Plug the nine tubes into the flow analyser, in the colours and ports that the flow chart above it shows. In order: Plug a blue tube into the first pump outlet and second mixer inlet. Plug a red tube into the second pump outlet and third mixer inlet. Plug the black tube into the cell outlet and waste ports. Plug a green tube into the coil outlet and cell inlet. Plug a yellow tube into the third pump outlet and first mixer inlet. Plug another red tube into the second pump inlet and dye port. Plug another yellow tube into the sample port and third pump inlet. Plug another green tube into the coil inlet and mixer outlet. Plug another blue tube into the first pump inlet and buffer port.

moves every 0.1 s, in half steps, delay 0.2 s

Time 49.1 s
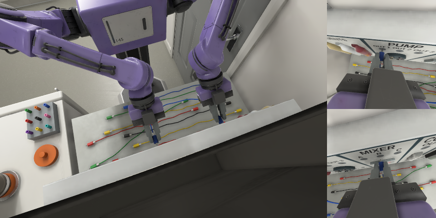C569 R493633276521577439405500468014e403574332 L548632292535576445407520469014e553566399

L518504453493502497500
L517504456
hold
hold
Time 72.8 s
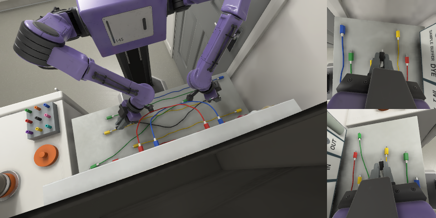C569 R447680300443571458446507584014e418581329 L561681335557582495510487401015e562578390

R454450498508462516500 L357486484480536510500
R456444487507462515500 L357486476480536510500
R461442480507464512500 L358486466481536512500
R462438474507466512500 L358486459481536512500
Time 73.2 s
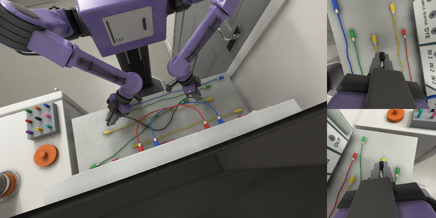C569 R439672302449568448427497568014e409572335 L537678333549583473490475404015e556576388

R467438466507466512500 L359486452480534510500
R468438461507466515500 L362488445480534510500
R472442456507464515500 L363488437479536511500
R475442452506464513500 L366490431480536513500
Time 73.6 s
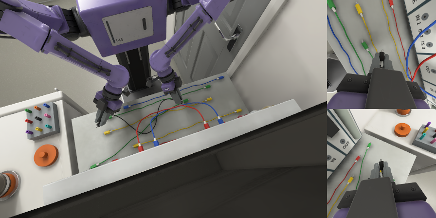C569 R433662297456567441415489551014e397565342 L513676326537581455472464411015e547576380

R478444450507464512500 L369488424479536511500
R481446448506466513500 L372490420480534510500
R483448447506466513500 L375490414480536510500
R485452446506466513500 L379492409480536510500
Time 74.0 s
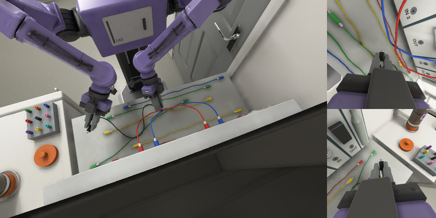C569 R429652289464567435407481531014e386562349 L491674315522577440457452423015e537580373

R488452444506466513500 L385492404480536510500
R490454443506466513500 L388492401480534510500
R492458442507466512500 L392492396480534510500
R493460440507466512500 L396492391480534510500
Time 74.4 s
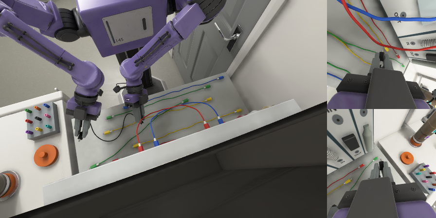C569 R426643279473567431405472511014e378563353 L470672300504570429446442439015e529586367

R495462439507466512500 L402492387479534511500
R497464436505466511500 L409492385479534511500
R502468432505466511500 L423494385480534510500
R507474429505470511500 L439494387482532509500
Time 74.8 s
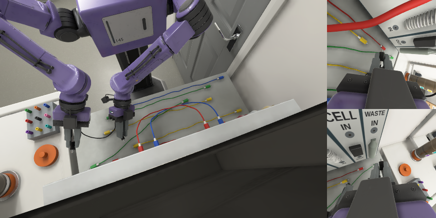C569 R425637269482569430407466490014e373565353 L452671281486562423439433457015e522597361

R513482430505476508500 L467496398485526507500
R517488437504482507500 L490496417487518506500
R514494458 L504498446
hold
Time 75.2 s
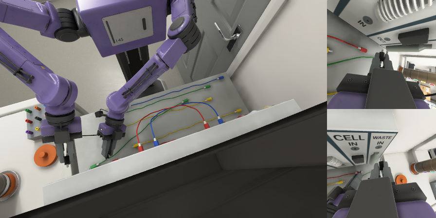C569 R426633257490570430412461474014e373568349 L442670263470554421437427475015e517608358

hold
R499498503
hold
hold
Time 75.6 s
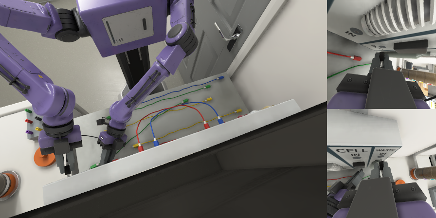C569 R428632253491570430413460471014e374568347 L443670258467551421437425479015e516611357

hold
L502500499
L502500499
hold
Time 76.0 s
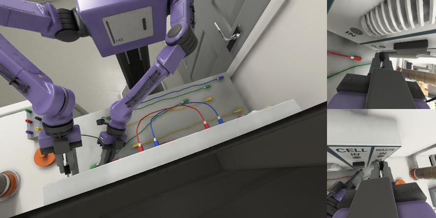C569 R428632253491571430413460471014e374568347 L443670258467551421437425478015e516611357

R501500502
hold
hold
hold
L503496498
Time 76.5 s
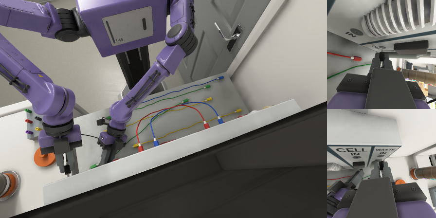C569 R428632253491571430413460471014e374568347 L443670258467551421437426478015e516611357

L506494494
L508494490
L509498487
L508498486
L507500484
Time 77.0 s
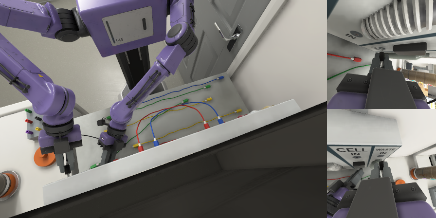C569 R428632253491570430413460471014e374568347 L444670257467551421437426478015e516611357

L504504481
L502508480
L498510478497496499500
L498512478e486524497
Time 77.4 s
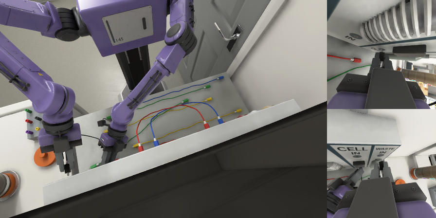C569 R428632254491570429413460471014e374568347 L444670257466552421437426479015e515611357

L500510481e494522499
L505504485e506520498
L507502489500500500500
hold
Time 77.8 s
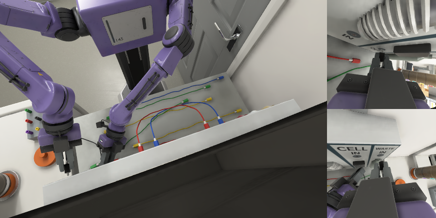C569 R427632254491570429413460471014e374568347 L442671256467551421437426478015e514614357

hold
L506496491
hold
hold
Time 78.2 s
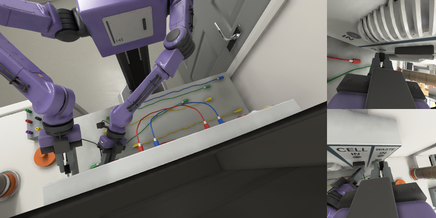C569 R428632254491570430413460471014e374568347 L443672255466552421437426478015e515615357

R502500499
hold
hold
L504496495
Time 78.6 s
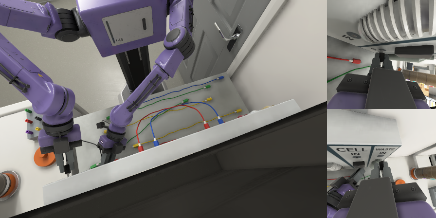C569 R428632254491570430413460471014e374568347 L443672255466552421437426478015e515615357

L500498504
L497498511498500501500
L496498519
L493500523
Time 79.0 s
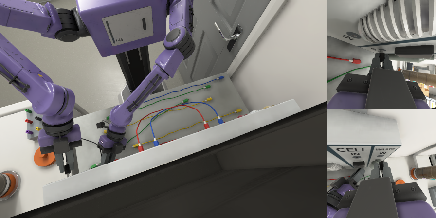C569 R428632253491571430413460471014e374568347 L443672255467551421437426478015e515615357

hold
L497498507502500499500
hold
hold
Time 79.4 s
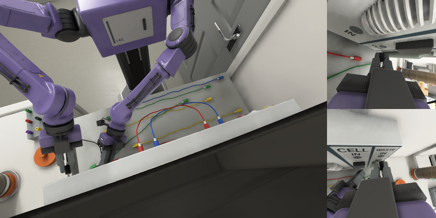C569 R428632254491570430413460471014e374568347 L442672258466551421437425479015e516614357

hold
hold
hold
hold
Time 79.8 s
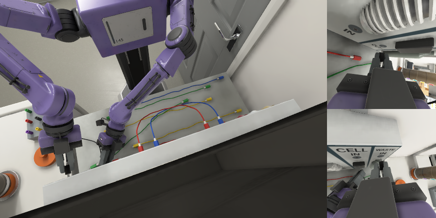C569 R428632253491571430413460471014e374568347 L442672258466552421437426478015e516613357

L498500501
hold
L499498503
hold
hold
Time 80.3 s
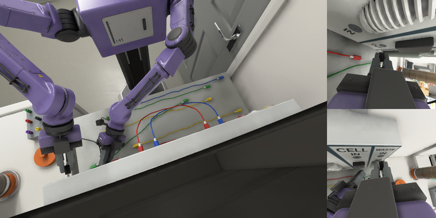C569 R428632253491571430413460471014e374568347 L442672258466552421436426478015e516613357

hold
L501500494
L503500489
L505502485497498499500
L508500483
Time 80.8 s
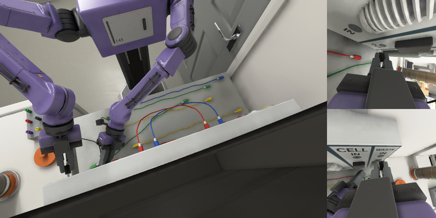C569 R428632253491570430413460471014e374568347 L442671258466552421437426478015e516614357

L508500483
L508498483
L510496489
L512494490
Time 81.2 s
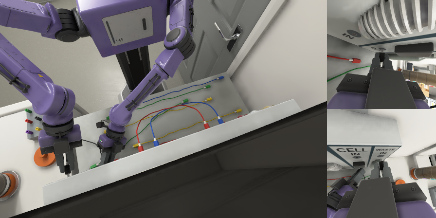C569 R428632253491570430413460471014e374568347 L443672255467551421437426478015e514615357

L515490490
L518488491497496499500
L516488492
L513490494
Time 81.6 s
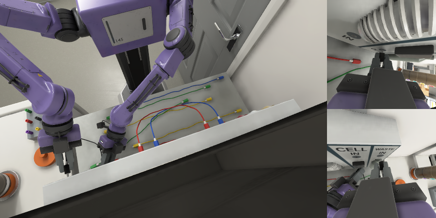C569 R427632253491571430413460471014e374568347 L443672255466552422436426478015e515614357

hold
hold
hold
hold
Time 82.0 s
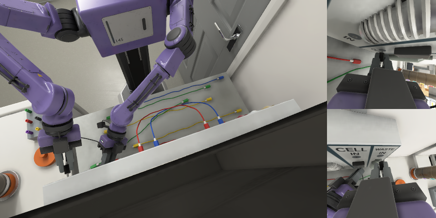C569 R427632253491570430413460471014e374568347 L443671255467552421436426478014e516614357

hold
hold
hold
L511494491498498501500
